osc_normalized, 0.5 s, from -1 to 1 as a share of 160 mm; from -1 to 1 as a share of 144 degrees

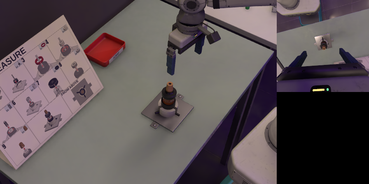R 369 220 280, 0 0 -100, 0 100 0, 110. Base. Camera -122 898 1108, 46 -46 -76, -71 -71 0

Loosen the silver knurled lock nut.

[-0.001, -0.002, -0.001, 0.000, 0.000, 0.000, -1.00, 0.060, -0.010, 0.011]
